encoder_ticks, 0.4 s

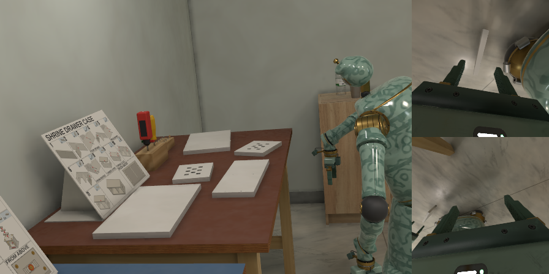R joints 83 68 -83 130 89 -94 92, 460 -281 513, 0 0 -100, 0 -100 0, 100. L joints 22 48 -71 94 21 -54 33, 237 278 224, 0 0 -100, -80 -60 0, 65. Torso joints 10. Base. Camera -29 2098 1297, 43 -88 -21, -90 -42 -11
2988,2820,1107,3526,3059,983,3096,100,2294,2593,1243,3118,2289,1439,2424,65,10,0,0,2048

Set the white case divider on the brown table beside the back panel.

2988,2819,1106,3524,3059,985,3094,100,2298,2576,1239,3074,2279,1470,2411,65,10,0,0,2048
